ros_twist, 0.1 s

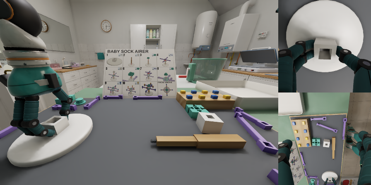R 431 -378 342, 0 -1 -100, -100 0 0, 126, tips 0 -75 146, 12 74 147, -12 74 147. L 404 224 48, 0 0 -100, 99 -10 0, 35, tips 0 27 146, 12 -25 147, -12 -25 147. Base. Head 0 20. Camera 201 0 211, 94 0 -34, 0 -100 0

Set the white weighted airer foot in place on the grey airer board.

right_twist: {linear: {x: 0.000, y: 0.000, z: 0.000}, angular: {x: 0.00, y: 0.00, z: 0.00}}
right_gripper: {position: 0.126}
right_thumb: {thumb_x: 0.000, thumb_y: 0.000, thumb_z: 0.000}
right_index: {index_x: 0.000, index_y: 0.000, index_z: 0.000}
right_middle: {middle_x: 0.000, middle_y: 0.000, middle_z: 0.000}
left_twist: {linear: {x: 0.000, y: 0.000, z: 0.000}, angular: {x: 0.00, y: 0.00, z: 0.00}}
left_gripper: {position: 0.018}
left_thumb: {thumb_x: 0.000, thumb_y: -0.088, thumb_z: -0.042}
left_index: {index_x: 0.000, index_y: 0.063, index_z: -0.020}
left_middle: {middle_x: 0.000, middle_y: 0.063, middle_z: -0.020}
cmd_vel: {linear: {x: 0.000, y: 0.000}, angular: {z: 0.00}}
head: {pan: 0.00, tilt: 0.00}
